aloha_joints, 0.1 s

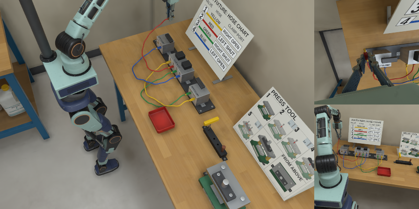R joints -20 49 -18 61 14 70 0, 660 118 178, 3 0 -100, 6 -100 1, 12. Torso joints 410. Camera -121 -1124 1319, 29 51 -81, 88 -48 1
[-0.351, 0.861, -0.321, 1.061, 0.248, 1.226, 0.001, 0.08, 0.410]

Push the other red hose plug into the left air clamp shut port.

[-0.406, 0.686, -0.342, 1.373, 0.225, 1.086, 0.015, 0.00, 0.410]
